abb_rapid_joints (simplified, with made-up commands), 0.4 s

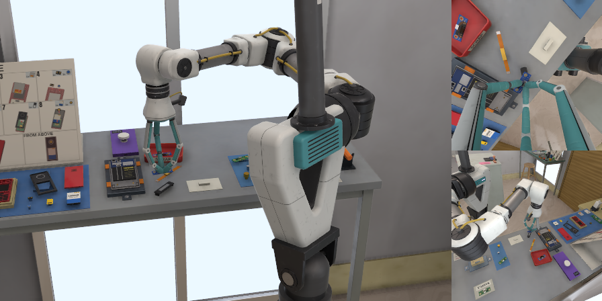R joints 102 29 -83 120 102 -93 -58, 473 9 64, -8 4 -100, -86 49 9, 5, tips 0 -18 198, 4 0 199, -4 0 199. Torso joints 254. Base. Camera -672 977 901, 61 -64 -46, -72 -69 0
MoveAbsJ [101.6,28.5,-83.5,120.3,102.2,-93.0,-57.6], v10, fine, tool0;
g_MoveTo 5.2;
Set_thumb [0.0,-18.5,197.8];
Set_index [4.0,-0.2,199.2];
Set_middle [-4.5,0.0,199.4];
Set_torso [254.4];
Set_base [0.0,0.0,0.0];

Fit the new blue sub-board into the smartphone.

MoveAbsJ [100.3,16.5,-85.0,103.8,98.3,-92.5,-57.7], v300, fine, tool0;
g_MoveTo 11.4;
Set_thumb [0.0,-12.2,195.9];
Set_index [-10.4,-5.8,193.0];
Set_middle [10.0,-6.0,193.2];
Set_base [0.0,-0.1,0.0];
